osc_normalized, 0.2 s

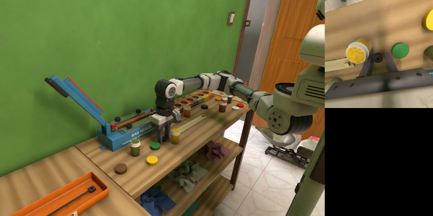R 628 198 16, 1 -1 -100, -2 100 -1, 34. Base. Camera 149 743 495, 61 -67 -42, -73 -68 4

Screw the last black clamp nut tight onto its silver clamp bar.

[0.000, 0.003, 0.000, 0.000, 0.000, 0.000, 0.75, 0.000, 0.000, 0.000]
